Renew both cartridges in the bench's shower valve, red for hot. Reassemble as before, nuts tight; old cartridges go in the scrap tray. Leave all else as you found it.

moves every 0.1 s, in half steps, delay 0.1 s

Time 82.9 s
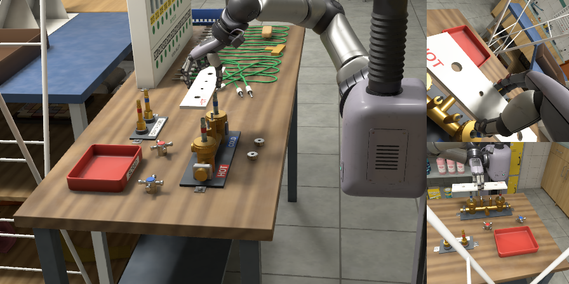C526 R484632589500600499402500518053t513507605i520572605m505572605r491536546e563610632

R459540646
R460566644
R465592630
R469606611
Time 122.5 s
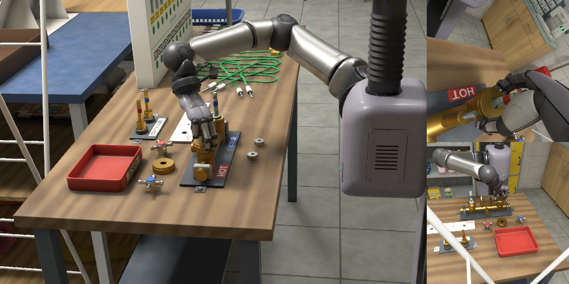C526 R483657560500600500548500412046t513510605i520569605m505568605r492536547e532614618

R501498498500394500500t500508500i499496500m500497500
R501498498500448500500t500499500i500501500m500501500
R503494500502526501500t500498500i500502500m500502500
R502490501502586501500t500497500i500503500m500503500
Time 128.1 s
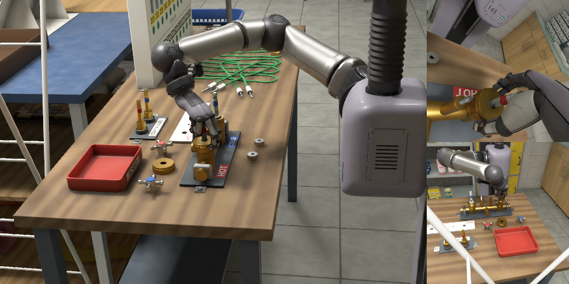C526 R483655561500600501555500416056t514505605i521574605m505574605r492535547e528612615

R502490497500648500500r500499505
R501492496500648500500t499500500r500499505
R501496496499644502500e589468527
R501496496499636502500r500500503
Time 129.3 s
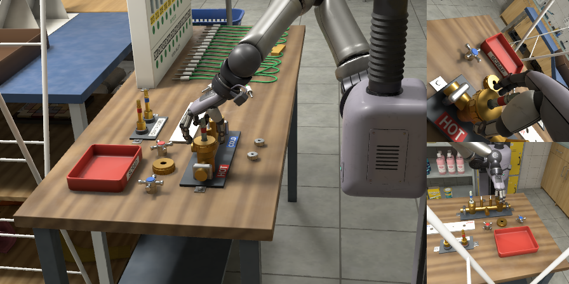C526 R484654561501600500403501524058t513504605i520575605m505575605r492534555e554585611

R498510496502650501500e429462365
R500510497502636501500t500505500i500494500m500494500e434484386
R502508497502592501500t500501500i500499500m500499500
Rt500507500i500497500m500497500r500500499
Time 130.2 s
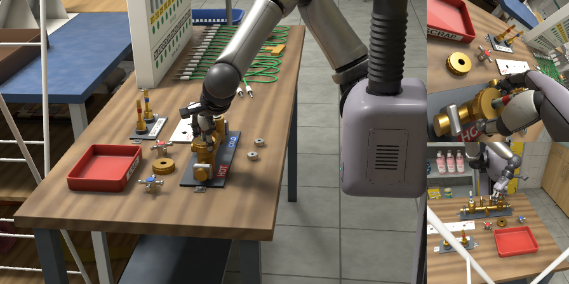C526 R484656560500600500464500593050t513508605i520570605m505570605r492533555e540577585

R501498498500486500500t501519497i499492500m500492498r500500497
R500500500500442500500e524502545
R500500500500396500500t501518497i499490499m500491498r500500498
R500498500498364499500r500500498e558528621
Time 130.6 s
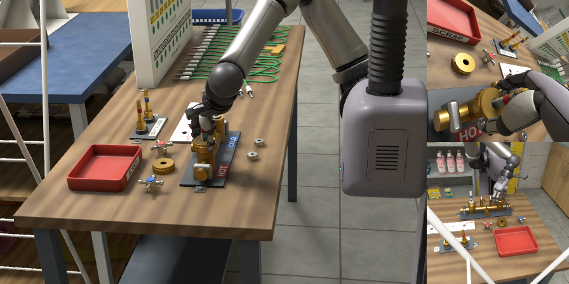C526 R484656560500600500448500585047t513510604i520570605m505569605r492533553e541577587

R500498500498354499500i500491499r500500498
R500498497500350500500r500500498
R500498497499354502500e550588629
R500500497499362502500t500518497r500500498
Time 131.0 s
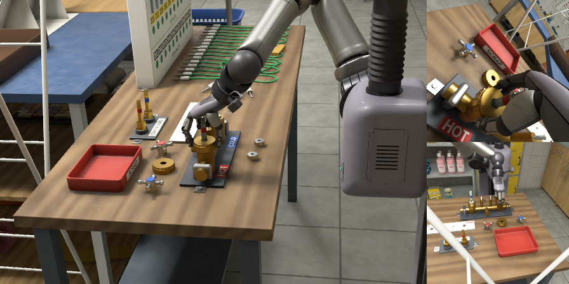C526 R484656560501600500401501517047t513510605i520569605m505569605r492533550e551583608

R500500497499372502500e516604591
R500498497500378503500
R500498497502380501500r500501499
R500498497502376501500
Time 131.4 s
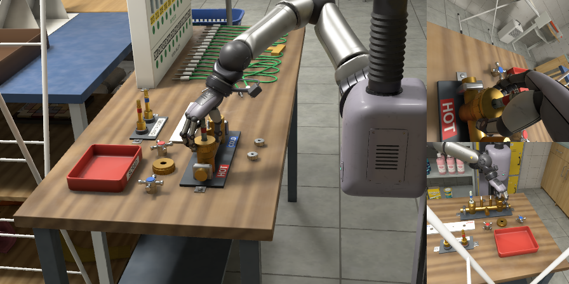C526 R484656560501600500422500438047t512510604i520569605m505569605r492534548e555603626

R500500497500370500500
R501498498499362502500e428550490
R501498498497356500500r500501499
R500498497497350500500
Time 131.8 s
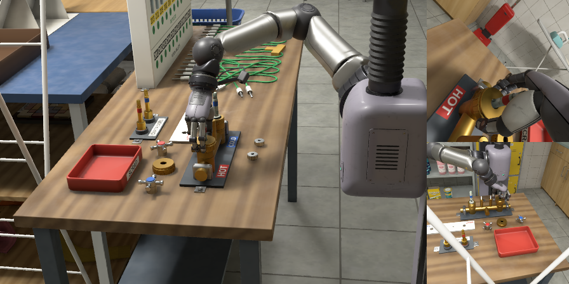C526 R484656561500600501488501401047t513510604i520569605m505569605r492535548e544611626

R500498497499350502500
R501498496499350502500e399512425
R502498497500350500500
R501498498500360500500t500513499i499494500m500494500r500501500
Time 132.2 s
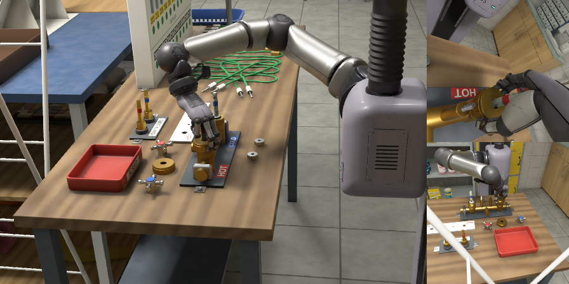C526 R483656560500600500561500421047t513510604i520569605m505569605r492535547e531613618

R501498498500404500500t500504500i500498500m500498500r500501500
R501498498502462501500t500499500i500501500m500501500r500499500
R501494498503538502500t500498500i500502500m500502500r500499500
R503490500504596501500t499497500i500503500m500504500
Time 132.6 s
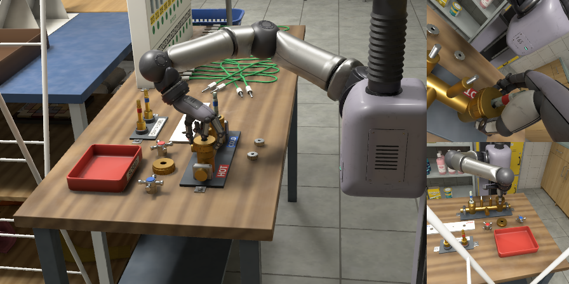C526 R483656560500600499591499459050t514508605i520571605m505570605r492535547e521614608

R503486500502632501500t500495500i500504500m500504500e574494575
R503484500500646500500t500496500r500499504e590494580
R501486498500648500500t500498500r500499505e599492574
R501488498498650499500r500499506e603484562
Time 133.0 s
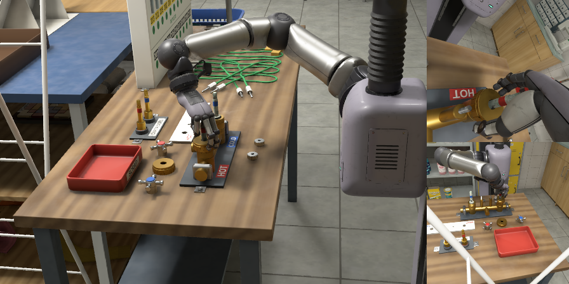C526 R483654561500600501540501408058t513504605i520574605m505574605r492534549e532612618

R502492497497650500500r500500505e600482550
R501494496499646502500
R501496496499638502500t500499500
R501496496499628502500
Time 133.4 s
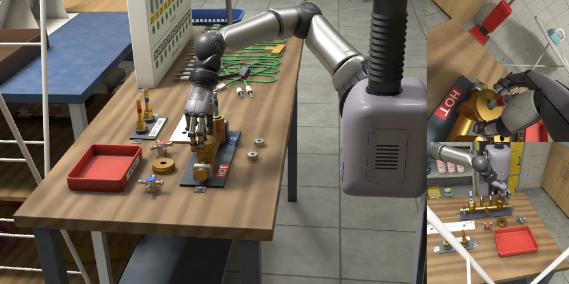C526 R484653561500600501455501411058t513504605i520575605m505575605r492534555e548609627

R501498496497622500500
R500498497497620500500
R500500497499622502500
R498500499500628500500e482418423
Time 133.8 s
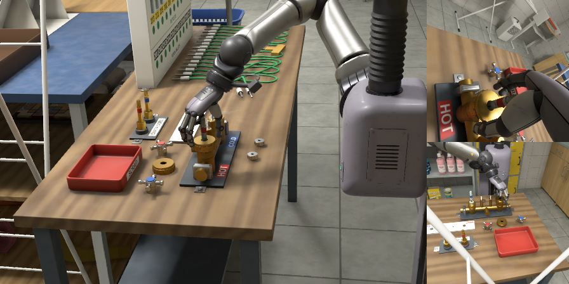C526 R484653560501600500407501463058t513504605i520575605m505575605r492534555e556596623

R498502499502636501500e458430411
R498506499500644503500
R498510499500648503500e435440372
R500512497500648503500e431456366
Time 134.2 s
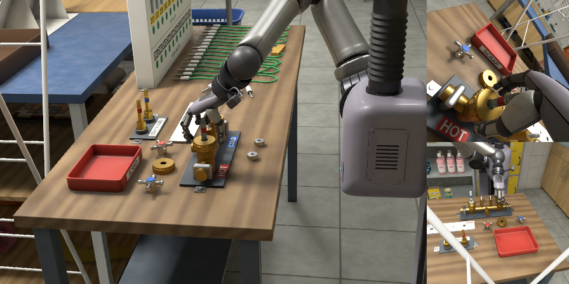C526 R484654561501600500414501550058t513504605i520575605m505575605r492534555e549580602

R500512497500640503500t500504500i499495500m500496500e433478380
R500508497502600501500t500510500m500495500e452492416
R500504497502554501500t500505500i500495500e474500457
R501500498t500499500i500495500m500495500
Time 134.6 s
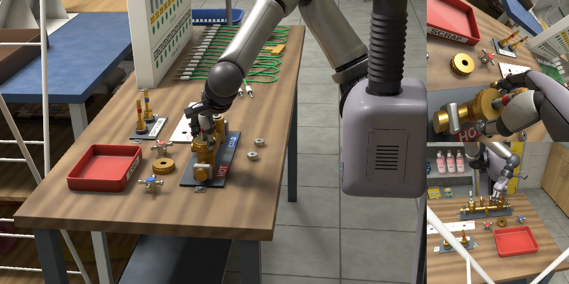C526 R484656560500600500460500591050t512508605i520571605m505571605r492534555e541577588

R502500501500504500500t501500500i500499500m500499500
Rt501508500i499497500m500497500
Rt501516499i499495500m500495499r500500497
Rt501519497i499492499m500493498
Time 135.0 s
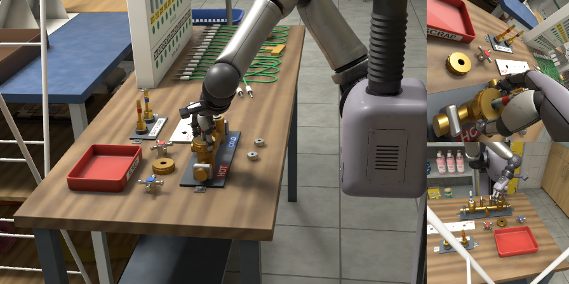C526 R484656560500600500463500593048t513509605i520569605m505569605r492534555e540577586

R501498498500492500500
R500498500500452500500t501518497i499491499m500491498r500500498
R500498500500404500500r500500498e543508578
R500498500497368500500t500518498r500500498
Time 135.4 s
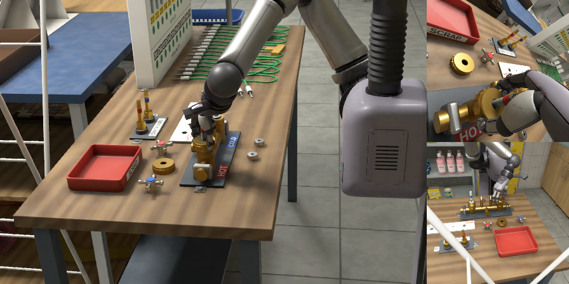C526 R484656560500600500451500587047t513510604i520569605m505569605r492534552e541577587

R500498500497354500500r500500498
R501498498500352500500e560568639
R501498498500352500500m500492499r500500498
R501498498499360502500
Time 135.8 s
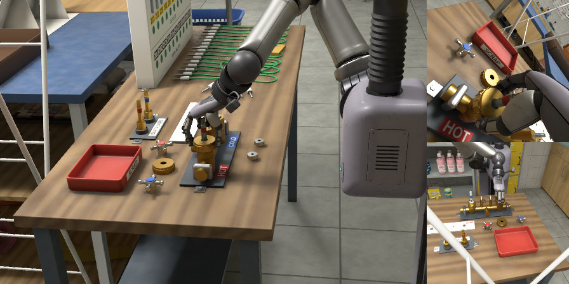C526 R484656560501600500402501521047t513510605i520569605m505569605r492534549e551583607

R501498498499370502500e523600591
R500500497500376503500t499518497r500501499
R498500499500380503500
R498498499499378502500
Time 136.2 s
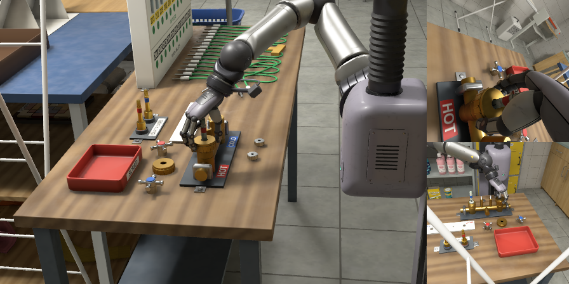C526 R484656560501600500415501447047t512510605i520569605m504569605r492535548e555599624

R498498499500372500500
R498498499500364500500r499501499e431548493
R498498499500356500500
R500498497499352502500
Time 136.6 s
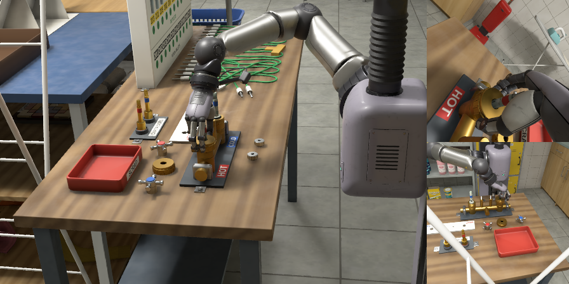C526 R484656561501600500473501404047t513510605i520569605m505569605r491536547e548610627

R500498497499350502500
R500498497500348500500e398514426
R501498496500348500500
R501498496501354498500t499514499i500492500m501493499
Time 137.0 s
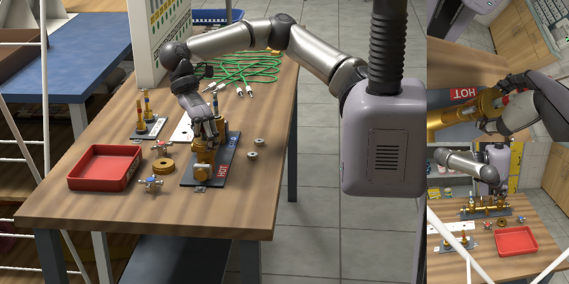C526 R484656561500600499557500418047t513510605i520569605m505569605r491536547e532613619

R501498496503394500500t500505500i500497500m500497500
R501498496503446500500t500499500i500501500m500501500
R501494498503522500500t500499500i499502500m499502500
R501490498503584500500t499497500i499503500m500504500
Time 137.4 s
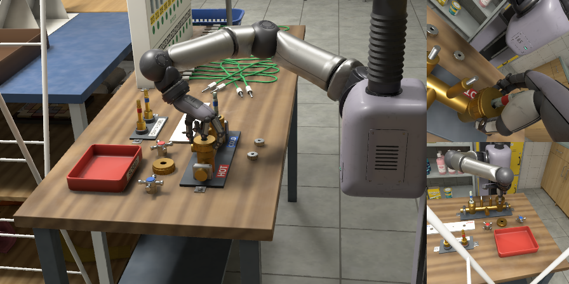C526 R483656560500600499590499457050t514508605i520571605m505571606r491536547e522614608

R501486498503626500500t499497500i500504500m500504500e569496572
R501484498503644500500t499496500i500504500m500504500r500499503
R503486500500648500500i500502500m500501500r501498505
R501488498500648500500m501500500r501498506
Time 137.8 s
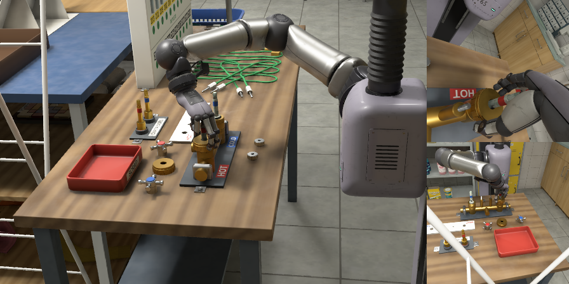C526 R483654561500600501533501406058t513504605i520575605m505575606r491535549e535612620

R502492497500648500500r500499505
R501496496499648502500r500500504e593474535
R501498496499642502500t501500500
R501496496496634502500
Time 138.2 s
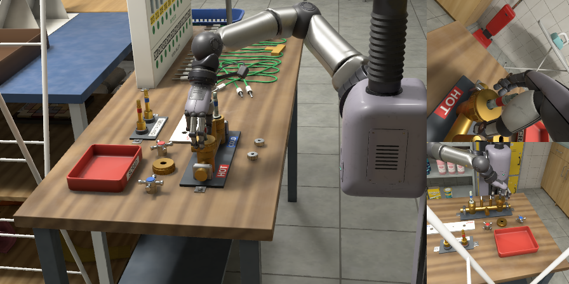C526 R484653561500600502449501414058t512504605i520575605m506574606r492534555e551607627

R501496496497626500500
R501496496497622500500
R500498497500622500500
R498500499500628500500e488406417
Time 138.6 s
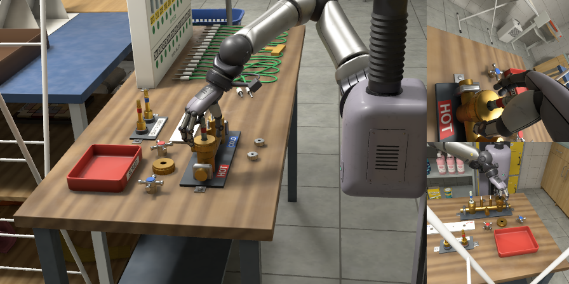C526 R484653560501600500408501461058t512504605i520575605m506574606r492534555e556597623

R497504500502636501500e457428412
R498506499500644503500
R498510499500648503500e433446380
R500510497500648503500e430456371
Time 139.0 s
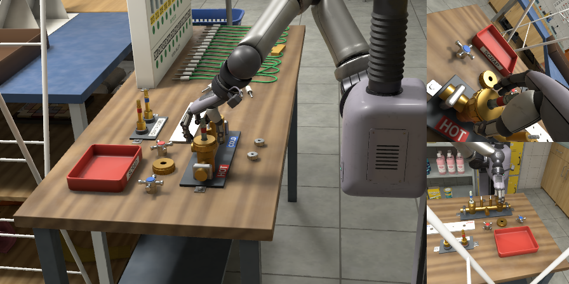C526 R484654561501600500408501539058t512504605i520575605m506574606r492534555e552583609

R501512496500644503500t500502500i500497500m500497500e430476378
R501508496502606501500t500509500i500490500m500495500
R500506497502558501500i500495500m500495500
R501502498500520500500t500503500i500495500m500495500
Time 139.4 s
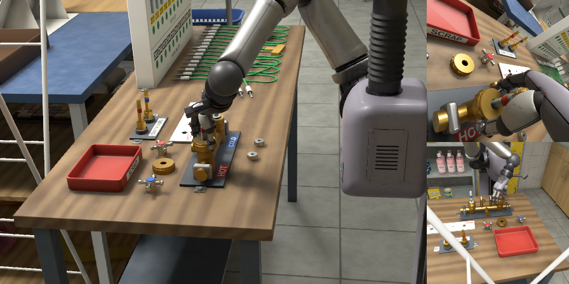C526 R483656560500600500462500592049t512509605i520570605m506571606r492534555e540577587

Rt501501500i500498500m500498500
Rt502508499i500495500m499495499r500500499
Rt502516498i499492499m499492498r500500497
Rt502517498
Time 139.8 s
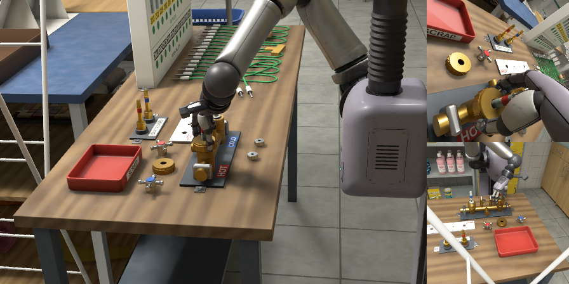C526 R484656560500600500464500593048t512509605i520570605m505570605r492534555e539578586

R500498497500494500500t501518498i499489499m500490498
R498498499500456500500r500500498
R500498500500408500500r500500498e539508575
R500498500500370500500r500500498
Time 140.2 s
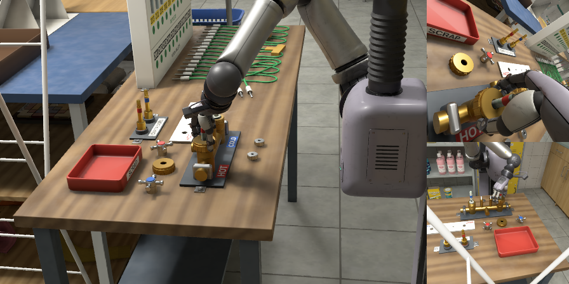C526 R484656560500600500452500588047t512510605i520569605m505569605r492534551e540577587

R501498498499356502500e562546633
R501498498499352502500t502518497r500500498
R502500497500352500500
R502498497500360500500e543594612
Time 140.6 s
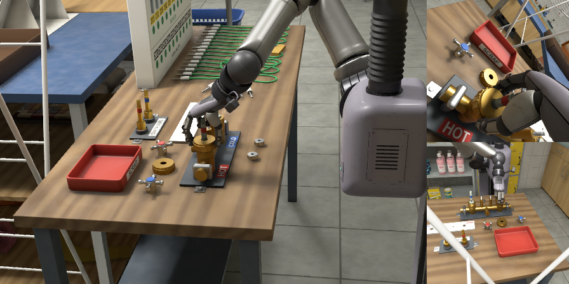C526 R484656560500600499403501523047t513509605i520569605m505569605r492534549e550583608

R501498496502368501500t501518497r500501498
R500498497499376502500e506600571
R500498497499380502500
R501498498499380502500
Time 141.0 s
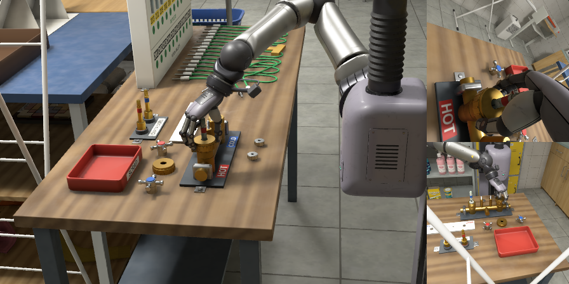C526 R484656560501600500414500449047t512509604i520569605m505569605r492535547e555599624

R501498498502372501500r500501500
R501498498502364501500
R501498498500356500500e414538475
R501498498497352500500
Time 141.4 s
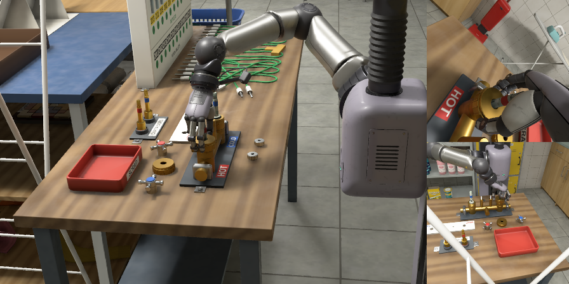C526 R483656560501600501472501404047t513510604i520569605m505569605r492536547e549610627

R501498498497350500500
R501498498497350500500
R501494498500350500500t500517498
R501490498500354500500e418502416
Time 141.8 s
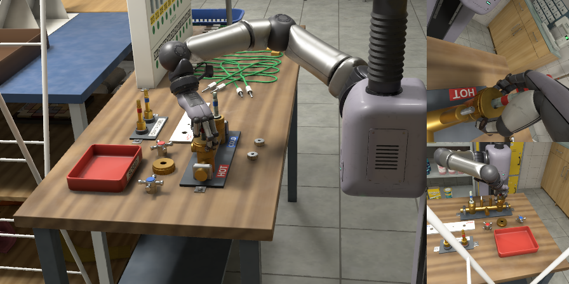C526 R484656560500600500556500417047t513510604i520569605m505569605r492536547e532613619

R501488498500390500500
R501492498500438500500
hold
hold
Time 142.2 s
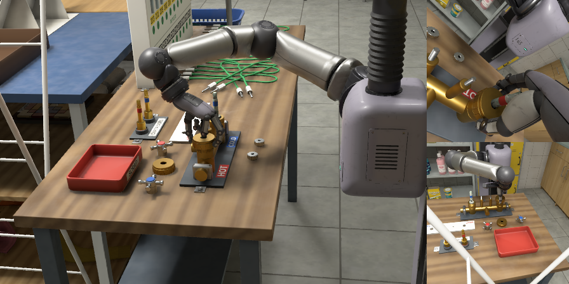C526 R483655560500600499593499462047t512509604i520569605m505569605r492536547e521614607

hold
R502486497
R502470497e503478492
R501442498e508462486
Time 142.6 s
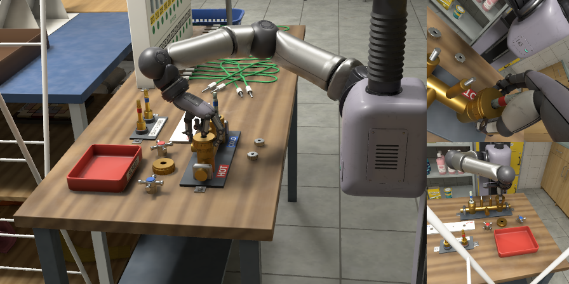C526 R483654560500600500593500463047t512509604i520569605m505569605r492536547e521613607

R501420498e511446478
R501404498e513440472
R501402496500502500500e513440468
R498422486500514500500e512448469
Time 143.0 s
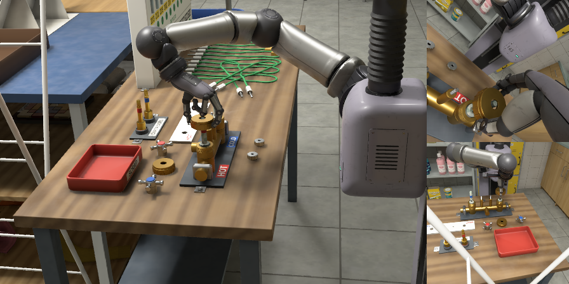C526 R483641561500600500593500463047t512509604i520569605m505569605r492536547e523606604

R490448473500534500500
R480478449502566501500
R471502427502598501500
R464532410500622500500
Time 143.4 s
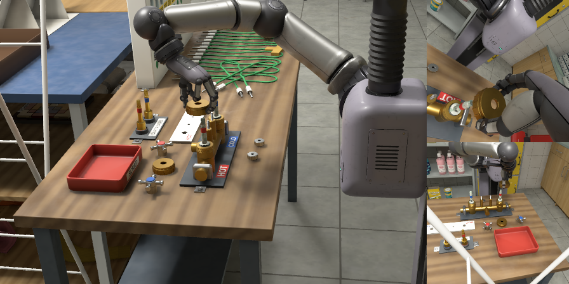C526 R480633553500600500576501435047t512509604i520569605m505569605r492536547e525598600

R461558403500634500500
R459586399498638499500
R459604399499636502500
R463614407499624502500
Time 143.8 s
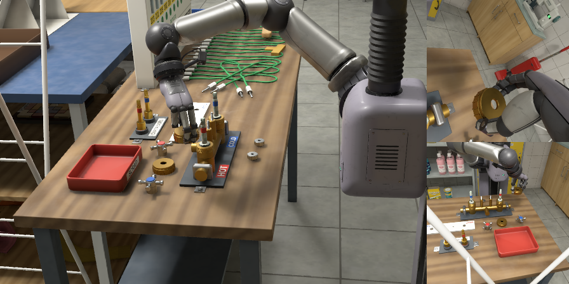C526 R474643539501600501517501402047t512509604i520569605m505569605r492536547e528595601

R470616422499606502500
R480612449499572502500
R491604471499542502500
R498584489t502518498i498490499m501492499
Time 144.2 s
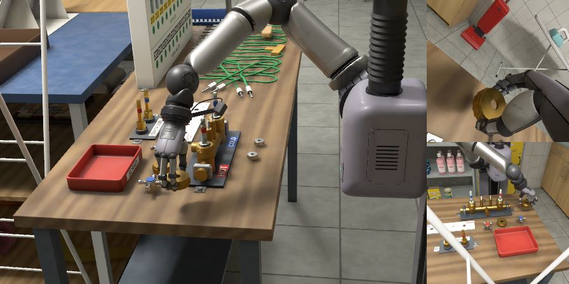C526 R469662527501600501461501408047t512509604i520569605m505569605r492536547e528590594

R501560496499506502500
R501534498
R501516498t501514499i499492499m501494499
Rt500505500i500497500m500498500
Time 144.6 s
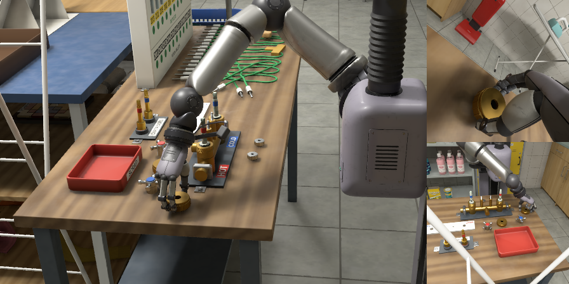C526 R469673526500600500457500410047t512509605i520569605m506569605r492536547e525592591

R501502498500498500500t500499500i500501500m500501500
Rt500498500i500503500m500502500
Rt500497500i500504500m500504500
Rt500496500i500504500m500504500
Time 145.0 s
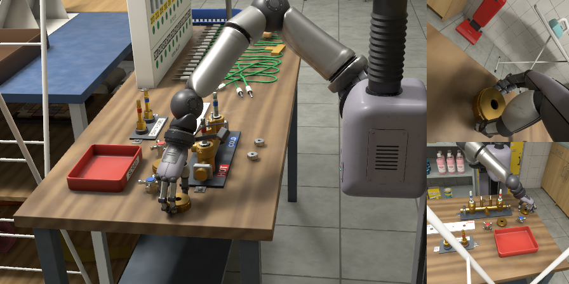C526 R469673526500600500457500410051t512507605i520571605m506571606r492536547e524593592

R501498498t500494500i500506500m500506500r500499504
Rt500496500
R501496498r500499504
R501488498r500499504
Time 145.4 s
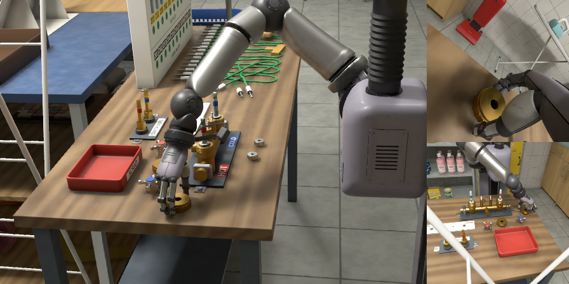C526 R469673526500600500457500410062t512502605i520577606m506577606r492535551e524593592

R501474498r500499504
R503448500
R503426502500502500500r500500502
R507404515498514499500
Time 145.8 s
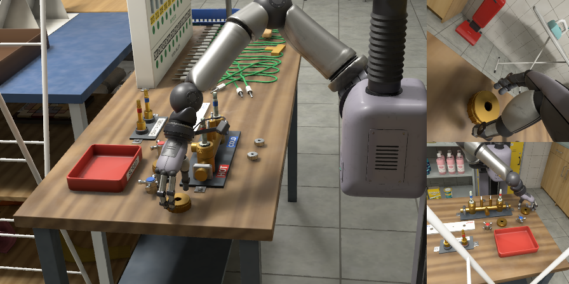C526 R469668526500600500457500410063t512501605i520577605m506577606r492534555e526591592

R514394532498530496500
R525386558494556491500
R534390579491576489500
R538408584488582489500
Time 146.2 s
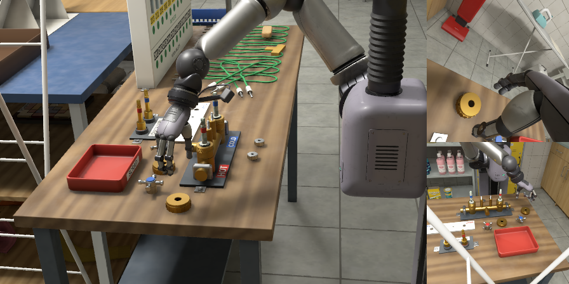C526 R472650533503600497439500420063t512501605i520577605m506577606r492534555e537582593

R534432579489576492500
R532450572491570491500e595470505
R531462569491566491500e572504554
R532470572490570493500e554542603
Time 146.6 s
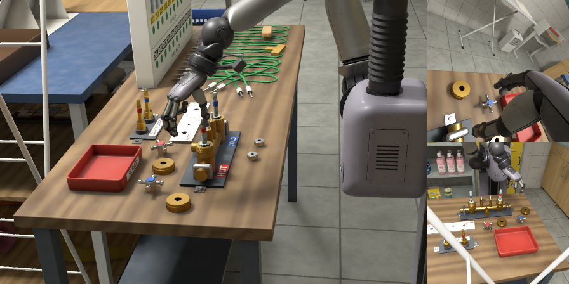C526 R478638546505599489411499455063t512501605i520577605m506577606r492534555e557572593

R531478577488572496500e543566622
R524484566488564499500e532564599
R517490549492550501500e522548568
R508496526e511528535
